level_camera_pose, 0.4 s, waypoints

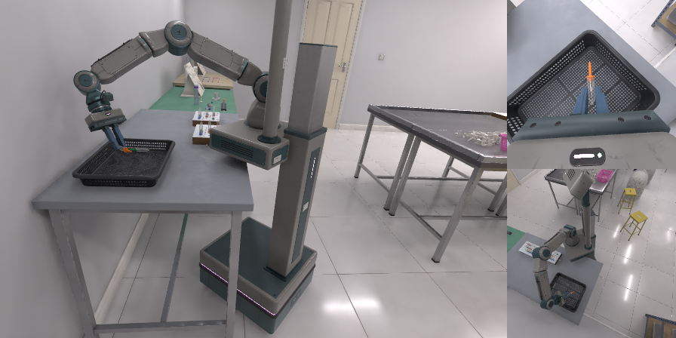R -433 359 874, 46 85 -25, -52 4 -85, 13. Base. Camera 465, 3 43 90, 100 -8 0
R392590468546585475448504415013 B500500500

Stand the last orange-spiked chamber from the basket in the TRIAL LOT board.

R400584489545582465417525451009
